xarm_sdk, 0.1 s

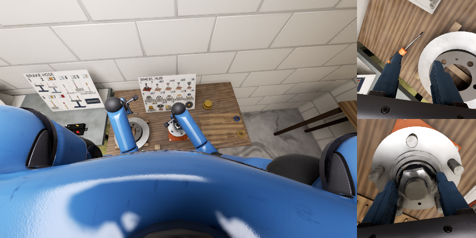R 386 29 138, 0 0 -100, 63 78 0, 58. L 425 350 246, 39 16 -91, -77 -48 -41, 44. Base. Camera 89 5 917, 40 3 -92, 8 -100 0
right.set_servo_cartesian([385.9, 28.9, 138.4, 180.0, -0.1, 141.2])
right.set_gripper_position(527)
left.set_servo_cartesian([425.3, 350.5, 246.4, -155.5, -4.0, -59.7])
left.set_gripper_position(401)
base.move(0.0, 0.0, 0.0)

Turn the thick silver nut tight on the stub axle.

right.set_servo_cartesian([386.0, 29.0, 138.7, 180.0, -0.1, 169.8])
left.set_servo_cartesian([425.3, 350.4, 246.5, -155.5, -4.0, -59.7])
base.move(0.0, 0.1, 0.0)
